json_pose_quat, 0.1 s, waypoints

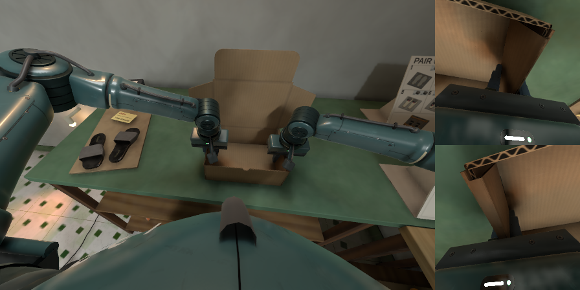R 467 -176 26, 21 -1 -98, 1 100 -1, 9. L 466 61 38, 22 1 -98, 1 100 1, 25. Base. Head 5 48. Camera 106 8 482, 67 6 -74, 9 -100 0
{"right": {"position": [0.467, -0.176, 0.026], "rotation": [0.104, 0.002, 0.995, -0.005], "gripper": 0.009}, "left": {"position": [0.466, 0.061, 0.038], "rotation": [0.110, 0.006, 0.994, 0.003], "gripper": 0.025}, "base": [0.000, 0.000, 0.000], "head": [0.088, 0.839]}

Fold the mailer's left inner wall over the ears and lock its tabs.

{"right": {"position": [0.467, -0.176, 0.017], "rotation": [0.105, 0.004, 0.994, -0.013], "gripper": 0.007}, "left": {"position": [0.466, 0.068, 0.033], "rotation": [0.103, 0.006, 0.995, 0.001], "gripper": 0.000}, "head": [0.084, 0.839]}
